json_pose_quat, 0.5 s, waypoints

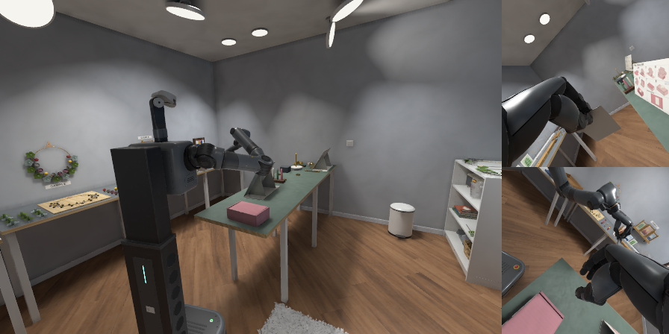R 484 -172 387, 1 0 -100, 9 100 0, 25, tips 16 26 124, 25 67 124, 6 68 125, -14 68 121. L 630 163 384, 61 -10 -79, -78 14 -61, 0, tips 17 -38 123, 24 -50 125, 6 -51 122, -12 -45 120. Base. Camera -809 -711 649, 94 28 -20, 28 -96 -4
{"right": {"position": [0.484, -0.172, 0.387], "rotation": [0.007, 0.043, 0.999, 0.002], "gripper": 0.025, "thumb": [0.016, 0.026, 0.124], "index": [0.025, 0.067, 0.124], "middle": [0.006, 0.068, 0.125], "ring": [-0.014, 0.068, 0.121]}, "left": {"position": [0.630, 0.163, 0.384], "rotation": [0.211, -0.609, 0.724, -0.247], "gripper": 0.000, "thumb": [0.017, -0.038, 0.123], "index": [0.024, -0.050, 0.125], "middle": [0.006, -0.051, 0.122], "ring": [-0.012, -0.045, 0.120]}, "base": [0.000, 0.000, 0.000]}

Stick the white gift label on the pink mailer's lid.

{"right": {"position": [0.484, -0.173, 0.387], "rotation": [0.008, 0.043, 0.999, 0.002], "ring": [-0.014, 0.067, 0.121]}, "left": {"rotation": [0.212, -0.608, 0.724, -0.247], "thumb": [0.018, -0.049, 0.120], "index": [0.023, -0.042, 0.122], "middle": [0.006, -0.045, 0.119], "ring": [-0.013, -0.046, 0.120]}, "base": [0.035, -0.005, -0.291]}
